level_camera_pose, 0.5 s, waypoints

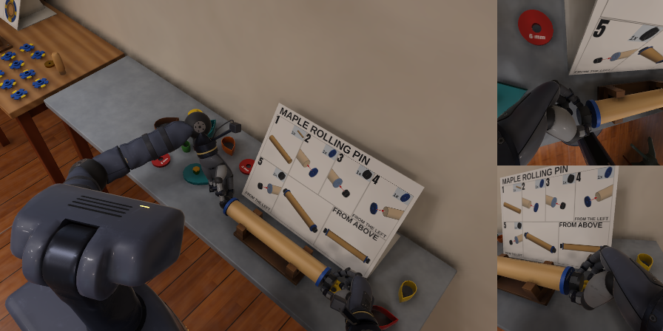R 203 936 430, -46 70 55, 67 -13 73, 19, tips 14 22 124, 15 68 124, 7 44 71, -10 41 62, -21 39 57. L -61 938 669, 12 39 -91, -36 -84 -40, 18, tips 15 -24 124, 16 -69 125, 6 -44 70, -10 -40 62, -21 -40 56. Base. Camera 1795, 0 76 65, 100 0 0
R551734357454570555567487573019t500500500i500500500m500500500r500500500l500500500 L485734417512539409464416460018t500500500i500500500m500500500r500500500l500500500 B500500500

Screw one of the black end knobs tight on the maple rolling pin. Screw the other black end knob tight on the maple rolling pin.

R551734358423561521558551563004t504530491i504476492m500500494r500501495l500501496 L484734417533565431438459433003t502472491i503527490m500500495r500499495l500500497
